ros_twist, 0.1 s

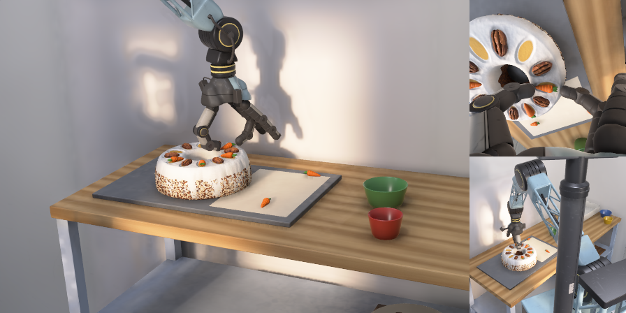R 830 -12 90, 0 0 -100, 99 -14 0, 44, tips 0 -35 158, 30 122 160, 0 32 160, -30 121 160. Base. Camera -303 -1434 669, 60 74 -32, 76 -64 -6

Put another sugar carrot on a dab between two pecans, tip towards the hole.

twist: {linear: {x: -0.002, y: -0.010, z: 0.030}, angular: {x: 0.00, y: 0.00, z: 0.00}}
gripper: {position: 0.047}
thumb: {thumb_x: 0.000, thumb_y: -0.010, thumb_z: -0.001}
index: {index_x: 0.000, index_y: 0.000, index_z: 0.000}
middle: {middle_x: 0.000, middle_y: 0.022, middle_z: 0.001}
ring: {ring_x: 0.000, ring_y: 0.006, ring_z: -0.010}
cmd_vel: {linear: {x: 0.000, y: 0.000}, angular: {z: 0.00}}
